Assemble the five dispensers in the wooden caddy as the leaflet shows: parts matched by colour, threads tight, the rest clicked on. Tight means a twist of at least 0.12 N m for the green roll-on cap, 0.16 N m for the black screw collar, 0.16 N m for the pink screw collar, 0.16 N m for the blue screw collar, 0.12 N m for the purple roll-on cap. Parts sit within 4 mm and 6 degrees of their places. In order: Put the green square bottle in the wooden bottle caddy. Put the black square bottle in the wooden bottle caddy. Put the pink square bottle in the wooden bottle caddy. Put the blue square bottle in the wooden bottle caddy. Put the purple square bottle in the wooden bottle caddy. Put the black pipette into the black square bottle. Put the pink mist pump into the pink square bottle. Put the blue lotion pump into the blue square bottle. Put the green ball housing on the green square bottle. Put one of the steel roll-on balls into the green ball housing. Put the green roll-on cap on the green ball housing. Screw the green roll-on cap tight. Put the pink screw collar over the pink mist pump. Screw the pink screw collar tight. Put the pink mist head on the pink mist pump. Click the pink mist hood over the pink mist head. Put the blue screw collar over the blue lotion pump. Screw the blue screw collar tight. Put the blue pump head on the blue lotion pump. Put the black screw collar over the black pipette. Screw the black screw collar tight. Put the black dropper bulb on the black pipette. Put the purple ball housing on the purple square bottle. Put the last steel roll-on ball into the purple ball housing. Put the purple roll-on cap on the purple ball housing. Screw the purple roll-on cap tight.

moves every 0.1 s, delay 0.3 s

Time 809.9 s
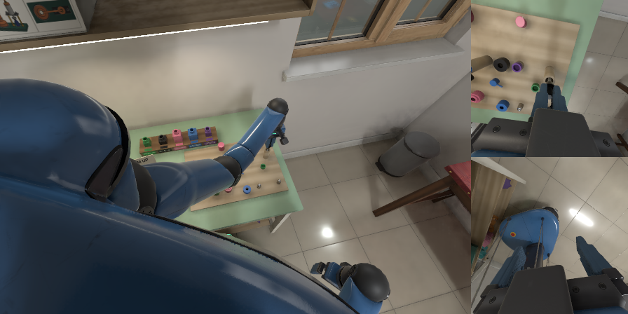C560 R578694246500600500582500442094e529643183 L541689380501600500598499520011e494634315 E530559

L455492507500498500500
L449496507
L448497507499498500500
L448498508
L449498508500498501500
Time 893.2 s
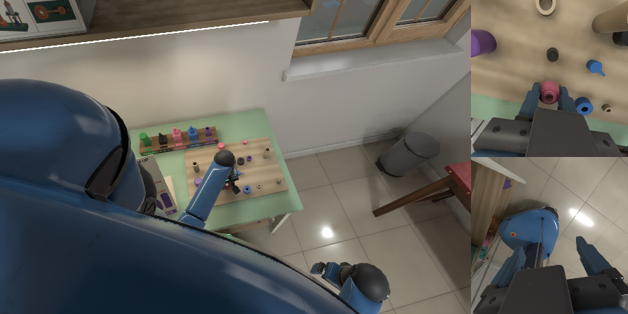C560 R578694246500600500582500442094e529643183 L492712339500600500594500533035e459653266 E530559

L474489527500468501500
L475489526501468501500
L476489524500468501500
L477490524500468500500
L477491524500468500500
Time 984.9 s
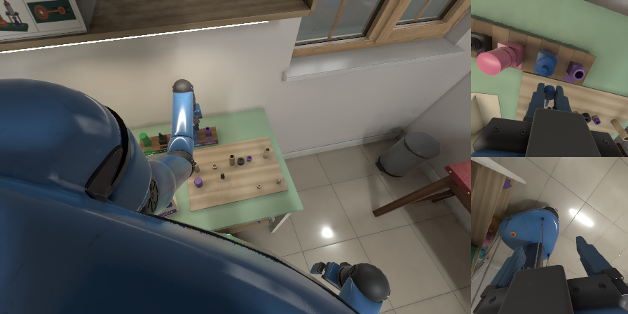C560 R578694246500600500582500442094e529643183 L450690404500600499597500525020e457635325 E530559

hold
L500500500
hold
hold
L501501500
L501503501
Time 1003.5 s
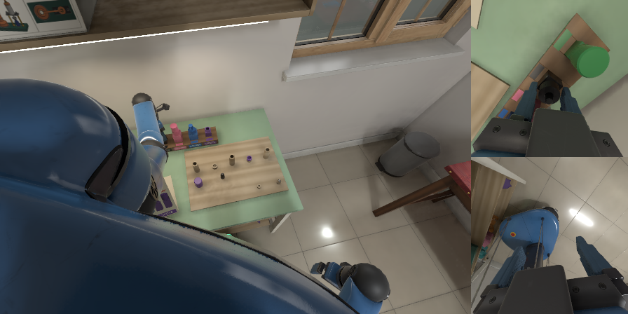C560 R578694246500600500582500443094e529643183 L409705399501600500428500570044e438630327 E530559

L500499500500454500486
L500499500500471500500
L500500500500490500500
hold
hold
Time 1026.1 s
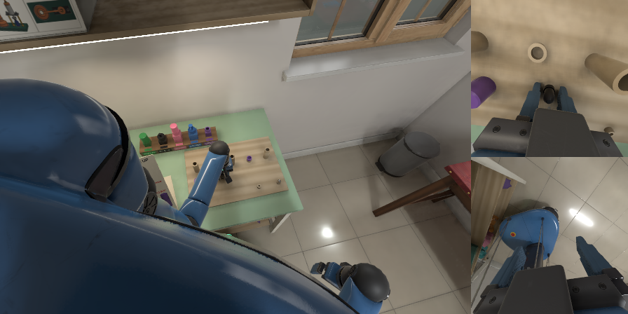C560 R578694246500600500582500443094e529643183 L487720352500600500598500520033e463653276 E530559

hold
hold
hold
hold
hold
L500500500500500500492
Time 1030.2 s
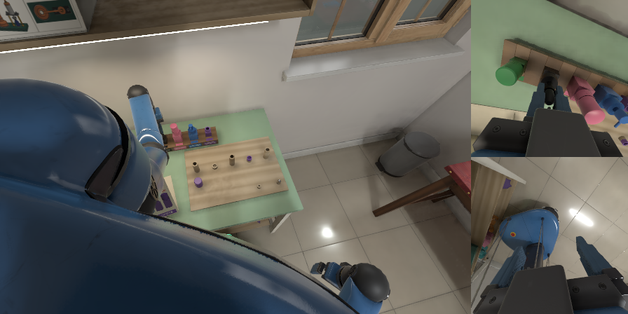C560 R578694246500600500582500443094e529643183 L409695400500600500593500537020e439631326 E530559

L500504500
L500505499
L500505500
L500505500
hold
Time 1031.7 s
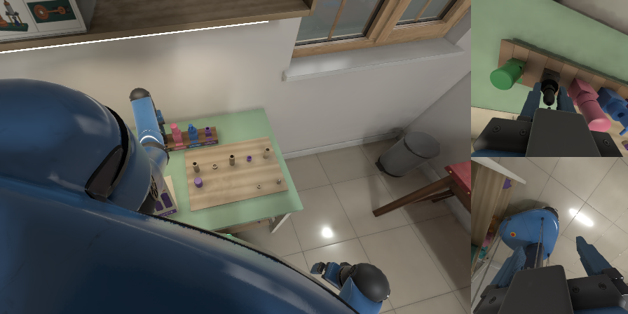C560 R578694246500600500582500443094e529643183 L409699400500600500593500537031e439631326 E530559

L500490500
L501480500500500500506
L504471499
L509466497
L520471495499501500500
L533482492499502499500
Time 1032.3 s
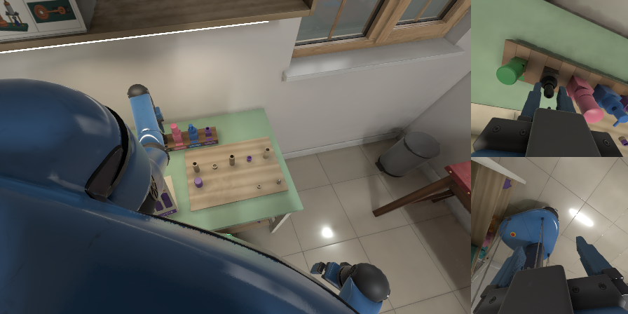C560 R578694246500600500582500442094e529643183 L409693399499600500593500537031e439631325 E530559

L543493491
L548503490500502500500
L551508489
L551510488499502500500
L550510489499503499500
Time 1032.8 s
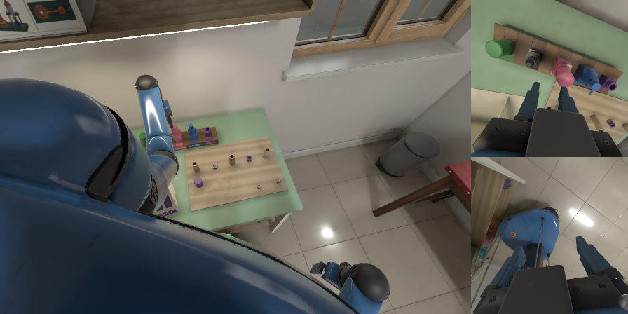C560 R578694246500600500582500443094e529643183 L428683395500600500594500534037e449638319 E530559

L549510489500503499500
L549510489500502500500
L549510489500502500500
L550510489500503499500
L550510489500503499500
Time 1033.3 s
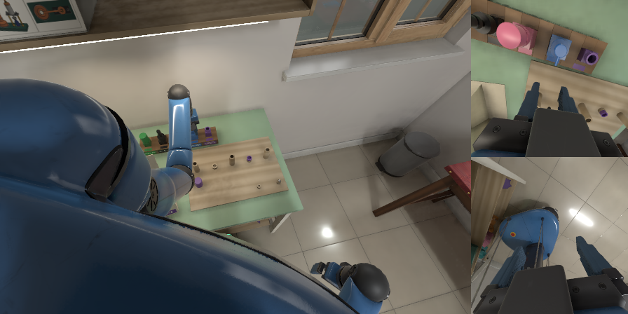C560 R578694246500600500582500443094e529643183 L454687390500600500595500530037e458643312 E530559

L549510490500502500500
L549510489500502500500
L550510489500502499500
L550509489500502499500
L549509489500502499500
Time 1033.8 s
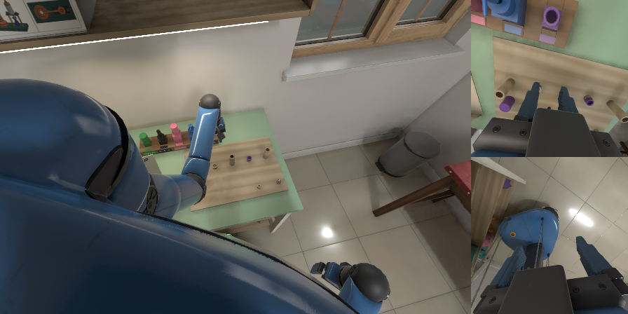C560 R578694246500600500582500443094e529643183 L481693384499600500597501526037e467646306 E530559

L548510490500502499500
L545515491500502500500
L540519491500502500500
L527521493
L514520497500501499500
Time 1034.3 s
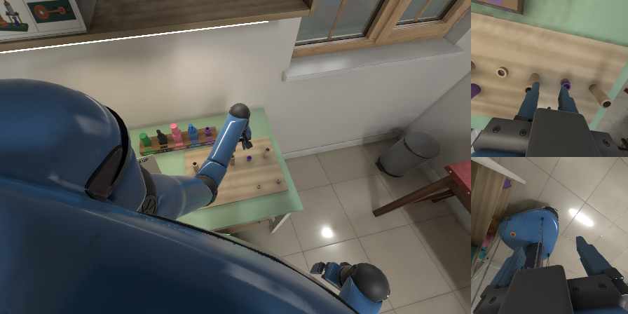C560 R578694246500600500582500443094e529643183 L511700377500600500598500522037e478645305 E530559

L506514499
L501508500
L500503500
hold
hold
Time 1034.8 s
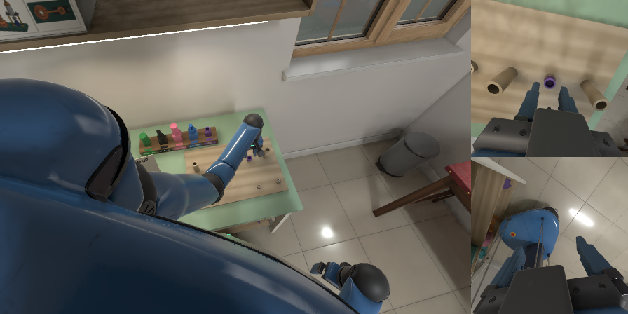C560 R578694246500600500582500443094e529643183 L520709375500600500598500520037e481644306 E530559

hold
L500508500
L500515500
L500516500
L500514501
L500510500
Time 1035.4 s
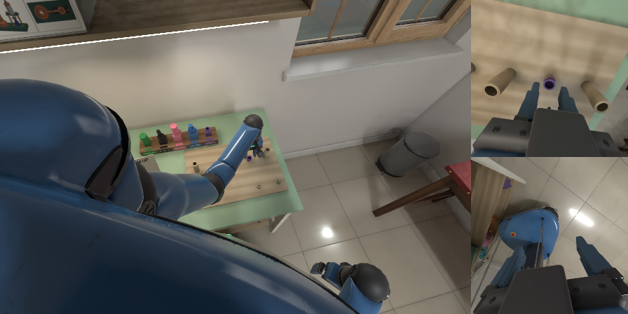C560 R578694246500600500582500442094e529643183 L520711375500600500598500520037e481644306 E530559

L500505500
hold
hold
L500499499500500500482
hold
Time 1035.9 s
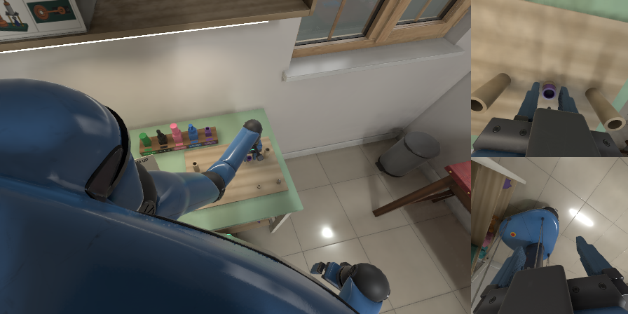C560 R578694246500600500582500442094e529643183 L520718375500600500598500520037e482643307 E530559

L500500500
hold
hold
hold
hold
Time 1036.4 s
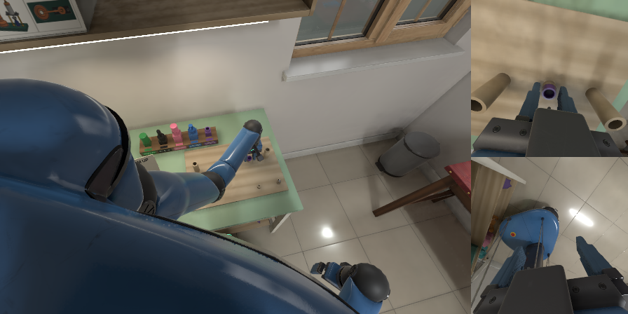C560 R578694246500600500582500442094e529643183 L520718375500600500598500520027e482643307 E530559

hold
L499492500500500500490
L496485502
L486483510500501500500
L475483517500502500500
L467483522500503500500
L463485525500504500500
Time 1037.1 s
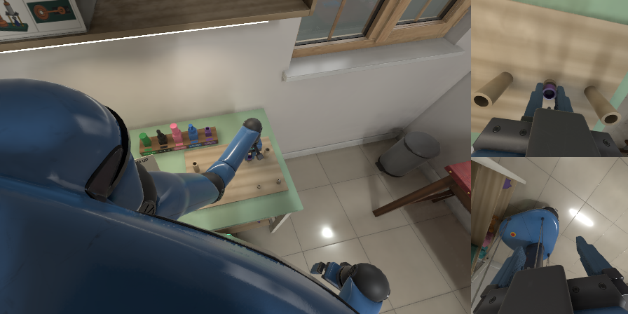C560 R578694246500600500582500443094e529643183 L519714376500600500598500520024e481643306 E530559

L461485527500504501500
L460485527500504501500
L461485526500504500500
L461485526500504500500
L461485526500504501500
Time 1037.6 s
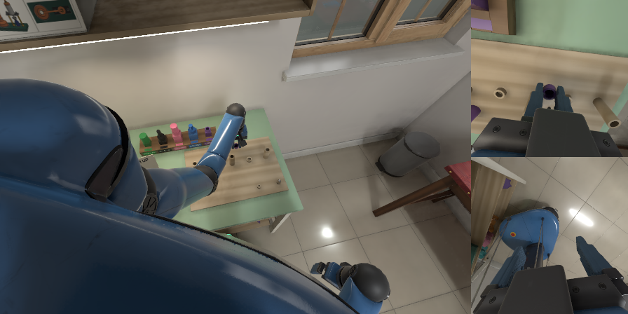C560 R578694246500600500582500442094e529643183 L501705388500600500599500514024e476642313 E530559

L461485526500504500500
L463487525500503500500
L467490523501503500500
L474497518
L482503512500501501500
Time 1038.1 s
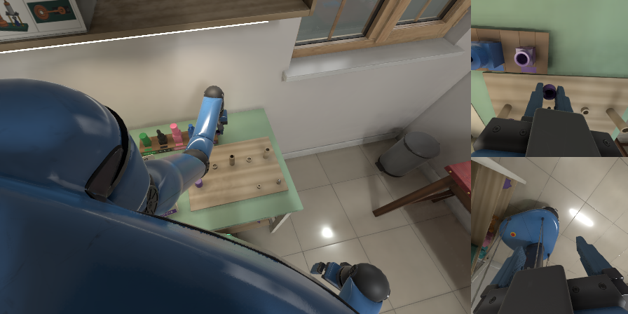C560 R578694246500600500582500442094e529643183 L479697403500600500600500506024e468635324 E530559

L491505506
L497505502
hold
hold
hold
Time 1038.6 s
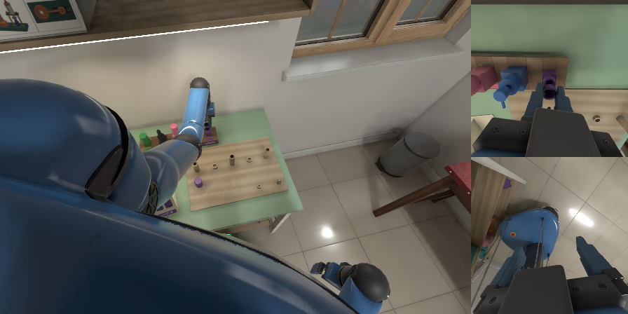C560 R578694246500600500582500442094e529643183 L467697411500600499600500503024e464629332 E530559

hold
L500501500
L500503500501500499500
L500505500
L500505499
L500505499
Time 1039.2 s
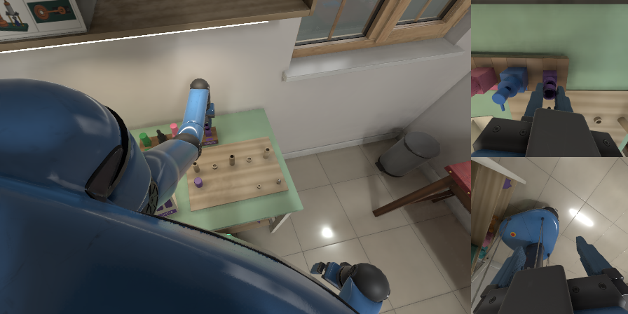C560 R578694246500600500582500443094e529643183 L466698412500600500600500503024e464629332 E530559

L500506500
L500505500
L500505500
L500505500
L500505500
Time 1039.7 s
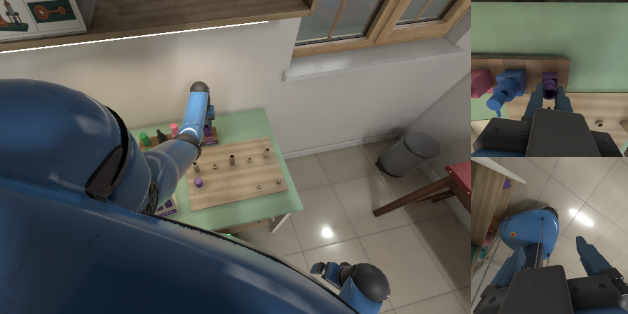C560 R578694246500600500582500443094e529643183 L466701411500600501600500503024e464629332 E530559

L500506500
hold
hold
L500503500
L500500500500500500515
L500500500500500500511
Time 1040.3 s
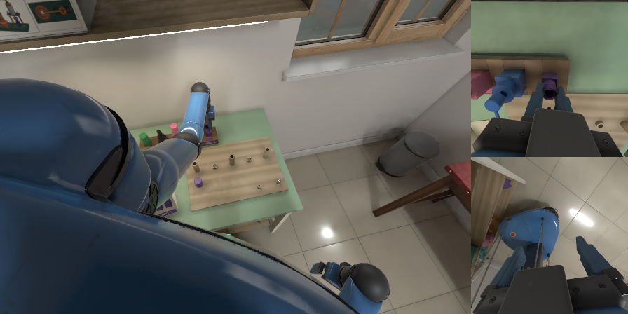C560 R578694246500600500582500443094e529643184 L466701412500600501600500503024e464628334 E530559

hold
hold
hold
hold
hold
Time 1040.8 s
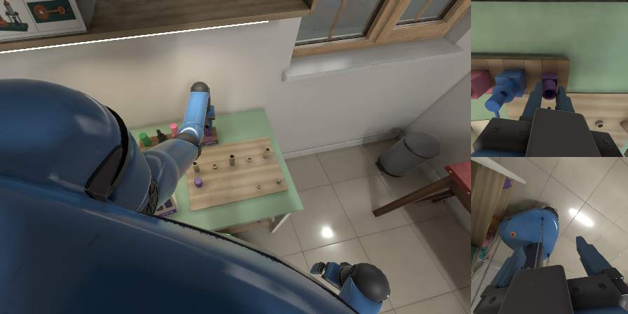C560 R578694246500600500582500442094e529643183 L467701411500600500600500503035e464628333 E530559

hold
L501490499
L504480497
L513479490
L523484482499500500493
L533493474
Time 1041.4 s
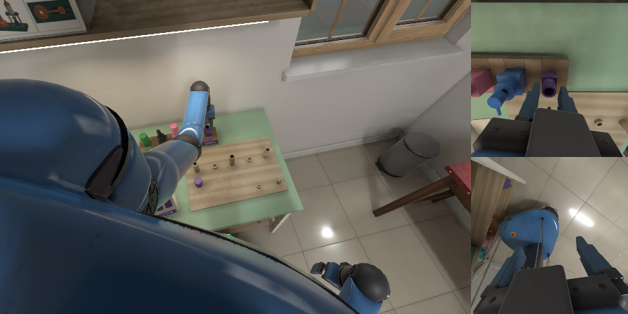C560 R578694246500600500582500442094e529643183 L467698411500600501600500503035e464629332 E530559

L540502469
L543507467
L543508466500499500500
L542508466
L542508467
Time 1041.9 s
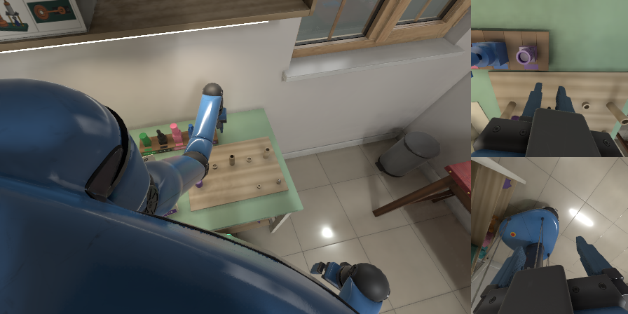C560 R578694246500600500582500443094e529643183 L483694399500600500600500503028e469637321 E530559

L542509467
L542509467499499500500
L542508467
L542507467
L542508467
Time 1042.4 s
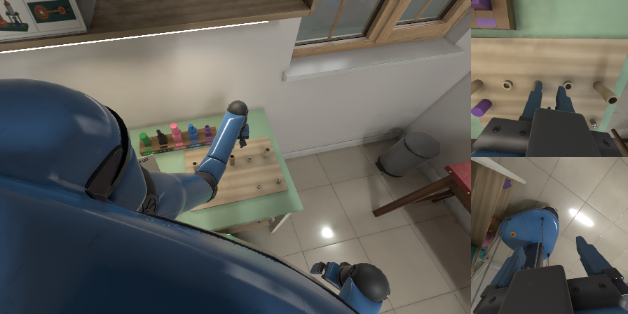C560 R578694246500600500582500443094e529643183 L507698380500600501600500504028e476644307 E530559

L542508468500499500500
L543508467
L543508467
L541508468
L538507471
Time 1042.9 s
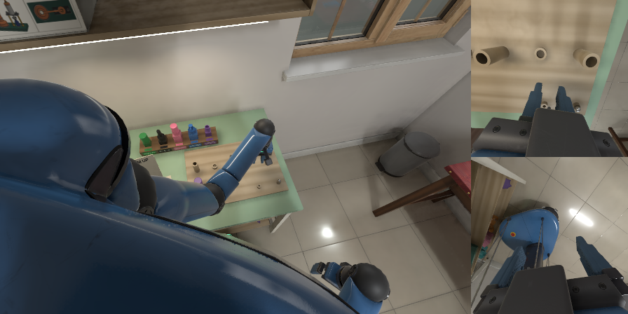C560 R578694246500600500582500443094e529643183 L530703362499600500600501506028e482646299 E530559

L531507476500499499500
L523507482
L513506490
L506505496
hold
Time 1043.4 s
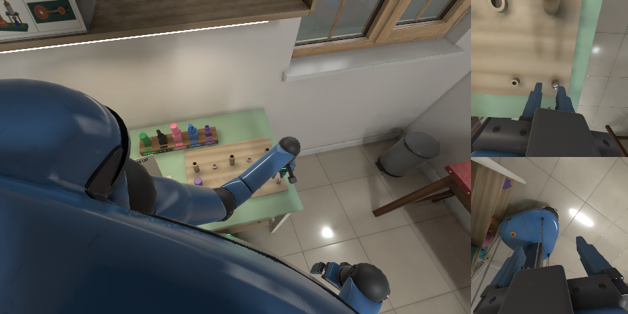C560 R578694246500600500582500443094e529643183 L551708345500600500600500507028e490645294 E530559

L500500499
hold
hold
L501508501
L502515502
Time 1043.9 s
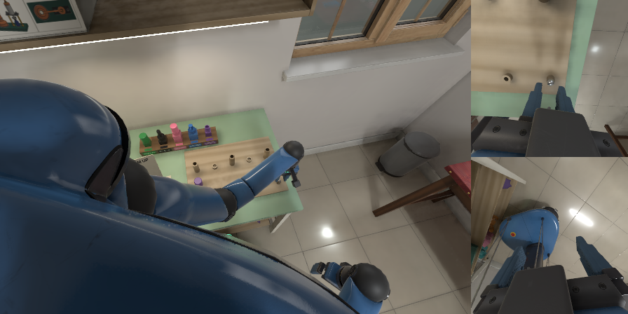C560 R578694246500600500582500442094e529643183 L553709344500600500600500507028e491645294 E530559

L501517502
L500515501
L500510500
L500505500
hold
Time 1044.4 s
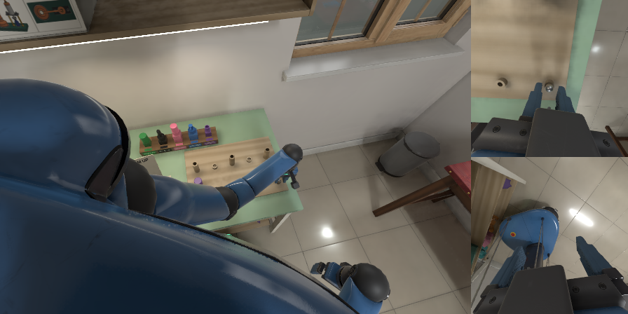C560 R578694246500600500582500442094e529643183 L553715344500600500600500507028e492644295 E530559

hold
L500500500500500500484
hold
hold
hold
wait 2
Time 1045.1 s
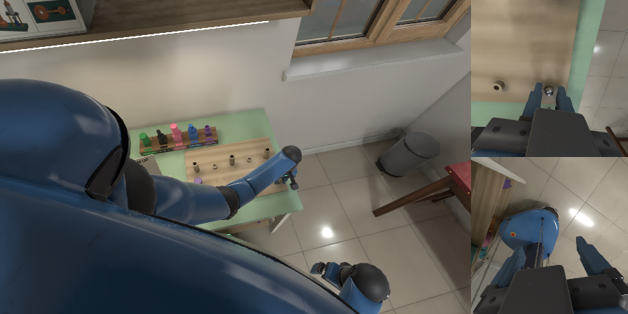C560 R578694246500600500582500443094e529643183 L554718344500600500600500507028e492644295 E530559

L499500499500500500495
hold
L500500500
hold
hold
L496493503
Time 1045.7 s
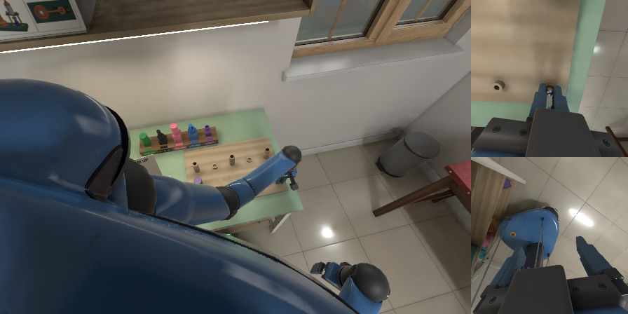C560 R578694246500600500582500442094e529643183 L554717344500600500600500507015e492644295 E530559

L490487507
L479486516
L469488524
L462489529499501500500
L459490531
L459490532
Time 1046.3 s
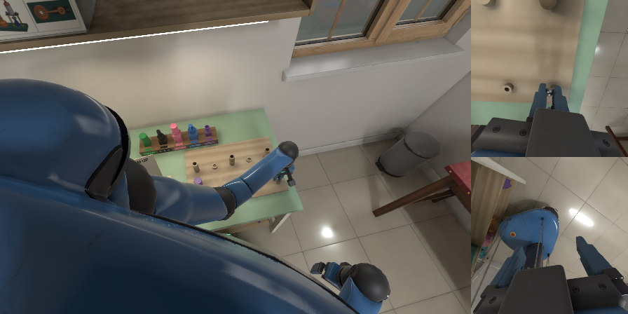C560 R578694246500600500582500443094e529643183 L549713348500600500600500507015e489645295 E530559

L460491531
L460490531501501501500
L460490531
L460490531
L459490531500501500500
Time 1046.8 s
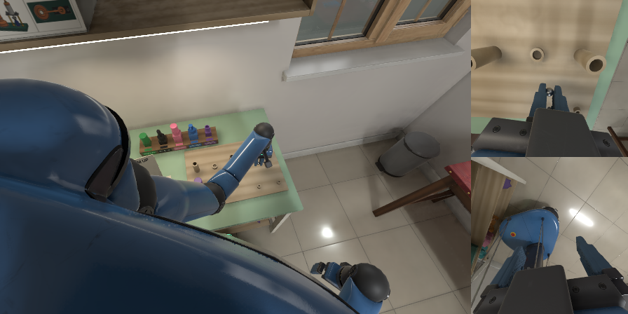C560 R578694246500600500582500442094e529643183 L527708365501600499600499506015e482646300 E530559

L459490531
L459490531
L459490531
L460490531
L460490531500501500500
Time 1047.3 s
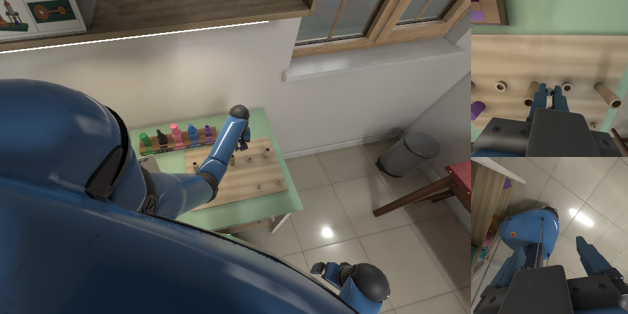C560 R578694246500600500582500442094e529643183 L504702382501600500600499504015e476644308 E530559

L460490531
L461490530
L464492528
L470494523
L478497516
